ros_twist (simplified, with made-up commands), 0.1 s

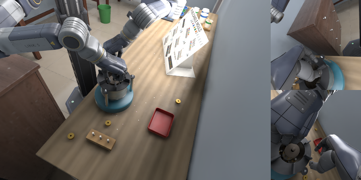R 486 -28 212, 1 -1 -100, 37 93 0, 21, tips 15 22 124, 15 72 125, 7 43 74, -10 40 66, -21 39 60. L 370 21 202, 0 0 -100, 38 93 0, 12, tips 15 -28 125, 15 -67 126, 6 -43 74, -10 -40 66, -21 -39 59. Base. Camera 847 -221 649, -48 41 -77, 55 83 10

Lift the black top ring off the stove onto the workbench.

right_twist: {linear: {x: 0.000, y: 0.005, z: -0.021}, angular: {x: 0.00, y: 0.00, z: 0.00}}
right_gripper: {position: 0.021}
right_thumb: {thumb_x: 0.000, thumb_y: 0.000, thumb_z: 0.000}
right_index: {index_x: 0.000, index_y: 0.000, index_z: 0.000}
right_middle: {middle_x: 0.000, middle_y: 0.000, middle_z: 0.000}
right_ring: {ring_x: 0.000, ring_y: 0.000, ring_z: 0.000}
right_little: {little_x: 0.000, little_y: 0.000, little_z: 0.000}
left_twist: {linear: {x: 0.000, y: 0.000, z: 0.000}, angular: {x: 0.00, y: 0.00, z: 0.00}}
left_gripper: {position: 0.013}
left_thumb: {thumb_x: 0.000, thumb_y: 0.000, thumb_z: 0.000}
left_index: {index_x: 0.000, index_y: 0.000, index_z: 0.000}
left_middle: {middle_x: 0.000, middle_y: 0.000, middle_z: 0.000}
left_ring: {ring_x: 0.000, ring_y: 0.000, ring_z: 0.000}
left_little: {little_x: 0.000, little_y: 0.000, little_z: 0.000}
cmd_vel: {linear: {x: 0.000, y: 0.000}, angular: {z: 0.00}}
